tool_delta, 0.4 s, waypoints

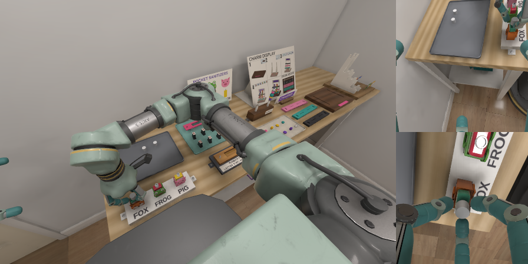R -209 484 190, 0 100 0, 24 0 -97, 25, tips 0 -21 147, 18 10 147, -17 10 147. L -458 363 141, 52 57 64, 84 -21 -50, 142, tips 0 82 147, 71 -41 147, -71 -41 147. Base. Camera 576, 0 72 70, 100 0 0

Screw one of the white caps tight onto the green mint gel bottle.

R500500499500500383501t500500500i500500500m499501500 L501500500 B500500500
